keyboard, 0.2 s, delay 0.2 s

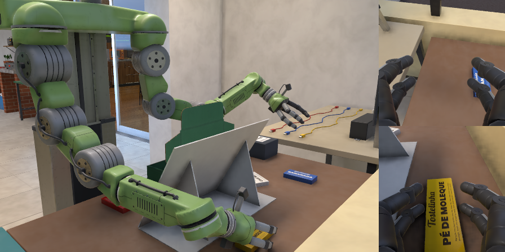R 171 457 750, 62 48 62, 71 0 -70, 53, tips 18 -35 147, 18 35 147, -18 35 146, -18 -36 146. L 453 290 1301, 68 56 -47, -57 0 -82, 84, tips 18 51 147, 18 -50 147, -18 -50 147, -18 50 147. Base. Camera 484, 0 23 97, 100 1 0

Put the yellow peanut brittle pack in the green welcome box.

R> x53 thumb 0 24 -10 index 0 -32 -16 middle 0 -32 -16 ring 0 32 -16
